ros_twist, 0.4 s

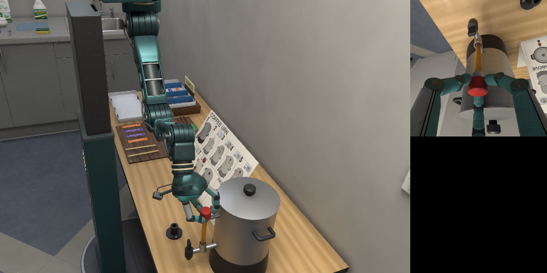R 104 -565 1019, 43 -14 -89, 69 68 23, 28, tips 0 -23 152, 18 10 151, -21 12 152. Base. Camera -227 -1228 1734, 37 77 -52, 92 -39 6

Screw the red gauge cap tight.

twist: {linear: {x: 0.003, y: 0.001, z: 0.001}, angular: {x: 0.00, y: 0.00, z: -2.16}}
gripper: {position: 0.021}
thumb: {thumb_x: 0.000, thumb_y: -0.041, thumb_z: 0.018}
index: {index_x: 0.046, index_y: 0.028, index_z: 0.030}
middle: {middle_x: -0.053, middle_y: 0.030, middle_z: 0.028}
cmd_vel: {linear: {x: 0.000, y: 0.000}, angular: {z: 0.000}}
